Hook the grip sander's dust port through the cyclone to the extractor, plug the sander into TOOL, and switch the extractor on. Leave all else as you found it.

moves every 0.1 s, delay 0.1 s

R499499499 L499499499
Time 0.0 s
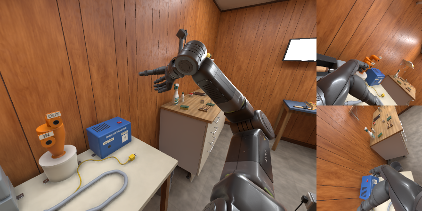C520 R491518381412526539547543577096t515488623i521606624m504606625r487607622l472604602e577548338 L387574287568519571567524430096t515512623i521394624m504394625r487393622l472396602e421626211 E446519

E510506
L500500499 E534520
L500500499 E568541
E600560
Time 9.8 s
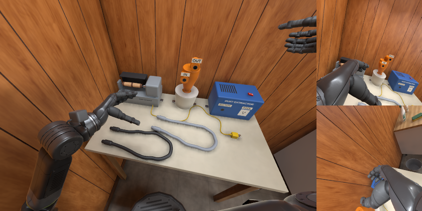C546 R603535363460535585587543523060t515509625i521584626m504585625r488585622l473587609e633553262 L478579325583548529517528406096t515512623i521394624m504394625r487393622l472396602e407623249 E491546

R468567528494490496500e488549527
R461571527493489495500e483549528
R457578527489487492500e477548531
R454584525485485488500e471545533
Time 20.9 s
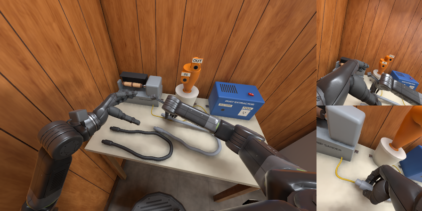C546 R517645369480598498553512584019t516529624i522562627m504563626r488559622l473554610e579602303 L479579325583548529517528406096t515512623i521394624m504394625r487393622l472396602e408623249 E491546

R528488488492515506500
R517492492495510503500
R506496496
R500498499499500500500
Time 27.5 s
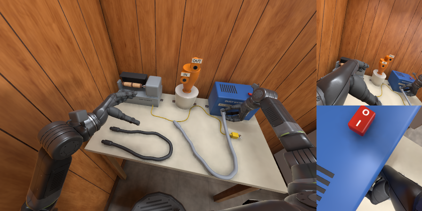C546 R602642372426558533558581489020t515528624i522562627m503563626r488560622l472556610e612595280 L478579325583548529517528406096t515512623i521394624m504394625r487393622l472396602e407623248 E491546

R498499498t500488500i500515499m501512499l500521500
Rt499485500i500515498m500514499r500513500l501515499
Rt499486500m500508500r500509500l501509499
Rt500495500i500503500l501504499
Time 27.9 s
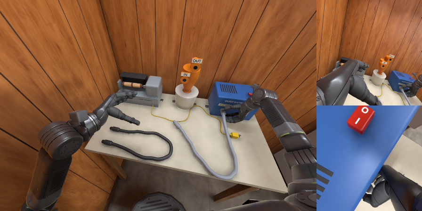C546 R601642372425558533558581489047t515516624i521578625m504578625r488575621l472578610e612595280 L478579325583548529517528406096t515512623i521394624m504394625r487393622l472396602e408623249 E491546

Rt501500500
Rt500502500m500499500
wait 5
R498498500
hold
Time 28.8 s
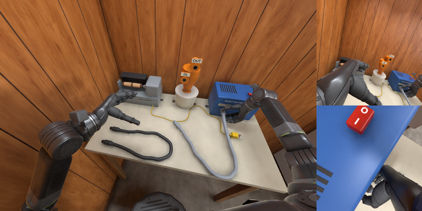C546 R601642372425558533558581489047t515516624i521578626m504577625r488578621l473580609e612595280 L478579325583548529517528406096t515512623i521394624m504394625r487393622l472396602e408623249 E491546

hold
hold
R504494494t500494500i500505500m500506500r500506500l500504500
R509489488501499499500t500493500i500507500m500507500r500507500l500507500
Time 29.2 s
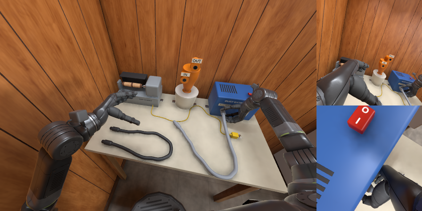C546 R602641371425558533557581489048t515515624i521579626m504578625r488579621l473580609e613595279 L478579325583548529517528406096t515512623i521394624m504394625r487393622l472396602e408623249 E491546

R510483484501497496500
R505480482502494492500
R496478484502491488500
R488478487502489486500
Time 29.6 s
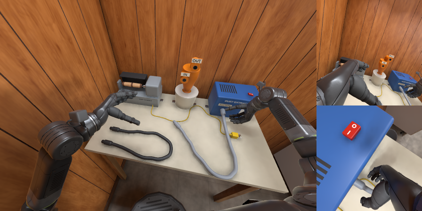C546 R604634365429565529567575496060t515509624i521585626m504584625r488585621l473587609e619591273 L478579325583548529517528406096t515512623i521394624m504394625r487393622l472396602e407623249 E491546

R479475491502489485500
R472472492502489485500
R465468494503488485500
R460467496503488485500
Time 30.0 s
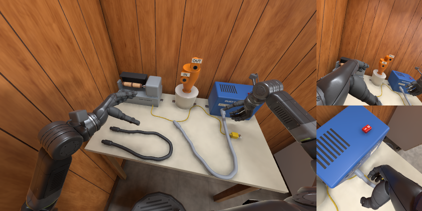C546 R594624361441578521581558510060t515509624i521585626m504584625r488585621l473587609e621586273 L478579325583548529517528406096t515512623i521394624m504394625r487393622l472396602e407623249 E491546

R453470498502489485500
R448475498502489486500
R445484499502489487500e478505531
R443493499502490488500e479499532
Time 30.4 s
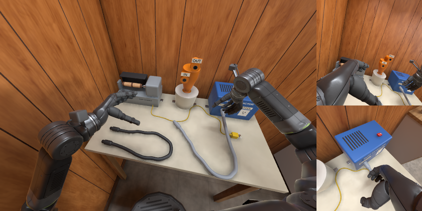C546 R574614360456589515588539525060t515509624i521585626m504584625r488585621l473587609e614588284 L479579325583548529517528406096t515512623i521394624m504394625r487393622l472396602e408623249 E491546

R443503498502491489500e478496532
R445511497502491489500e476497530
R446518497502491490500e471502528
R449524498502492490500e466509525
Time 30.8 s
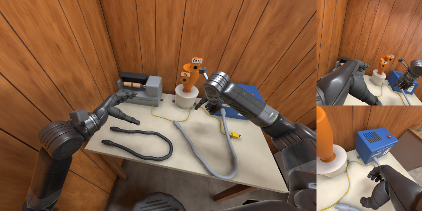C546 R552618359469594513589524538060t515509624i521585626m504584625r488585621l473587609e604587297 L479579325583548529517528406096t515512623i521394624m504394625r487393622l472396602e408623249 E491546

R453530498501492490500
R456533497502492490500
R464536497502492489500
R472536497502492490500
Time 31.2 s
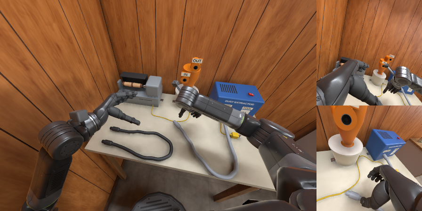C546 R535632358483598513587509548060t515509624i521585626m504584625r488585621l473587609e590594304 L479579325583548529517528406096t515512623i521394624m504394625r487393622l472396602e408623249 E491546

R483530498502494492500
R492521499501496494500
R498511499
Re501498501
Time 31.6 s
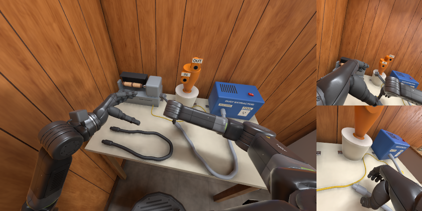C546 R530642358491599513584500554060t515509624i521585626m504584625r488585621l473587609e584597304 L479579325583548529517528406096t515512623i521394624m504394625r487393622l472396602e408623249 E491546

hold
R500498500
R500500500t500504500i500498500m500497500r500497500l500497500
R500507500t500507500i500492500m500492500r500492500l500491500
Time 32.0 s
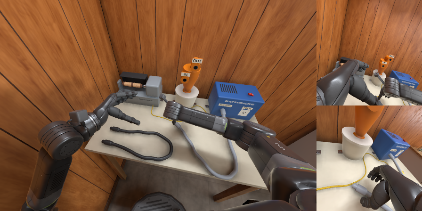C546 R530642358491599513584500554059t515510624i521584626m504584625r488585621l473586609e584597305 L479579325583548529517528406096t515512623i521394624m504394625r487393622l472396602e408623249 E491546

R501515500i500489500m500490500r500490500l500495500
R501521500t500505500i500495500m500495500r500495500l500495500
R501523500500500499500t500504500i500496500m500496500r500496500l500497500
R500520499
